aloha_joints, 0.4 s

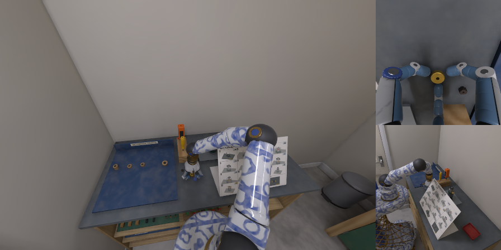R joints -142 -55 -122 118 -66 49 0, 460 56 2, 0 1 -100, 50 87 1, 36, tips 0 -26 133, 23 13 133, -22 13 133. Torso joints 575. Base. Camera 26 139 753, 78 -11 -61, -13 -99 0
[-2.484, -0.954, -2.133, 2.057, -1.150, 0.850, 0.006, 0.25, 0.000, -0.026, 0.133, 0.023, 0.013, 0.133, -0.022, 0.013, 0.133, 0.575, 0.000, 0.000, 0.000]

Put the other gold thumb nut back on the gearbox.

[-2.484, -0.953, -2.133, 2.057, -1.151, 0.849, 0.007, 0.18, 0.000, -0.021, 0.133, 0.018, 0.011, 0.133, -0.017, 0.010, 0.133, 0.575, 0.000, 0.000, 0.000]
